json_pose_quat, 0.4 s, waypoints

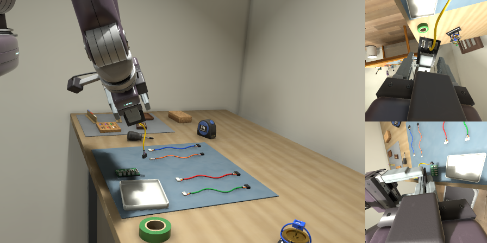R 428 -85 196, 26 66 -70, 22 -75 -63, 8. L 424 -81 208, 22 -74 -63, 94 -1 34, 60. Camera 377 -860 387, 20 95 -25, 98 -19 7
{"right": {"position": [0.428, -0.085, 0.196], "rotation": [0.349, -0.921, -0.057, -0.163], "gripper": 0.008}, "left": {"position": [0.424, -0.081, 0.208], "rotation": [0.392, 0.688, 0.585, -0.174], "gripper": 0.060}}

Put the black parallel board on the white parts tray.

{"right": {"position": [0.427, -0.085, 0.196], "gripper": 0.000}, "left": {"position": [0.424, -0.082, 0.207], "rotation": [0.393, 0.688, 0.585, -0.173], "gripper": 0.020}}
